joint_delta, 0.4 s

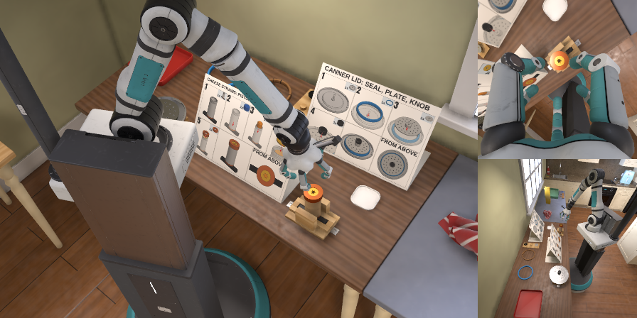R joints 83 19 130 29 24 102, 159 -428 281, 21 -15 -97, -83 49 -26, 74, tips 0 -45 147, 43 -14 147, 26 37 147, -26 36 146, -43 -14 146. Torso joints 861. Base. Camera -732 -573 1483, 58 23 -78, 26 -96 -9

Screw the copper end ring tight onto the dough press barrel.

done
